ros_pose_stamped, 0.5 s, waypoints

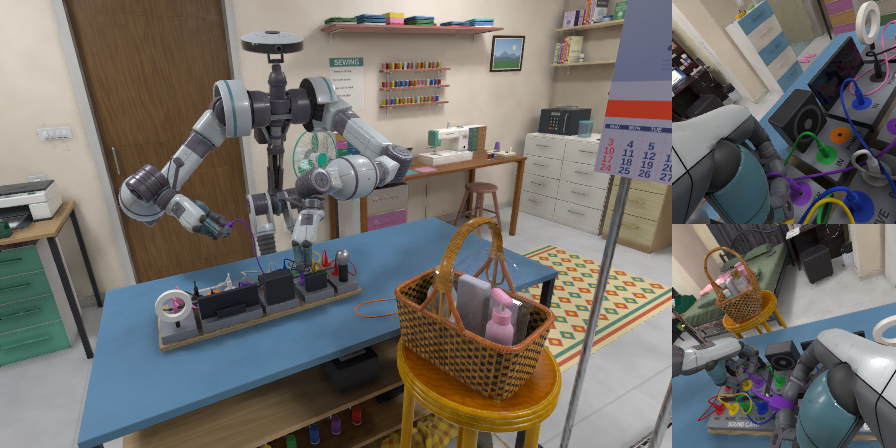R 591 -355 195, -8 79 -60, 97 -6 -22, 2, tips 25 42 133, 27 73 135, 9 56 78. L 727 -181 82, 2 -3 -100, -87 48 -3, 0, tips 24 -51 134, 27 -71 136, 8 -56 79. Base. Camera 1637 -511 576, -84 40 -35, 45 89 -4
right_pose: {position: {x: 0.5906, y: -0.3550, z: 0.1949}, orientation: {x: -0.686, y: -0.575, z: -0.249, w: 0.370}}
right_gripper: {position: 0.0023}
right_thumb: {thumb_x: 0.0246, thumb_y: 0.0417, thumb_z: 0.1329}
right_index: {index_x: 0.0270, index_y: 0.0732, index_z: 0.1351}
right_middle: {middle_x: 0.0091, middle_y: 0.0557, middle_z: 0.0783}
left_pose: {position: {x: 0.7268, y: -0.1815, z: 0.0816}, orientation: {x: 0.507, y: -0.862, z: 0.018, w: 0.002}}
left_gripper: {position: 0.0000}
left_thumb: {thumb_x: 0.0238, thumb_y: -0.0513, thumb_z: 0.1337}
left_index: {index_x: 0.0270, index_y: -0.0708, index_z: 0.1358}
left_middle: {middle_x: 0.0084, middle_y: -0.0559, middle_z: 0.0791}
base: {forward: 0.0000, left: 0.0000, turn_left: 0.000}

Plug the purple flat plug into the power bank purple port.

right_pose: {position: {x: 0.5906, y: -0.3549, z: 0.1951}, orientation: {x: -0.686, y: -0.575, z: -0.249, w: 0.370}}
right_gripper: {position: 0.0001}
right_thumb: {thumb_x: 0.0254, thumb_y: 0.0471, thumb_z: 0.1306}
right_index: {index_x: 0.0282, index_y: 0.0665, index_z: 0.1316}
right_middle: {middle_x: 0.0091, middle_y: 0.0558, middle_z: 0.0782}
left_pose: {position: {x: 0.7276, y: -0.1806, z: 0.0742}, orientation: {x: 0.507, y: -0.862, z: 0.018, w: 0.002}}
left_thumb: {thumb_x: 0.0251, thumb_y: -0.0576, thumb_z: 0.1303}
left_index: {index_x: 0.0280, index_y: -0.0642, index_z: 0.1325}
left_middle: {middle_x: 0.0084, middle_y: -0.0554, middle_z: 0.0793}
base: {forward: 0.0000, left: 0.0002, turn_left: 0.000}
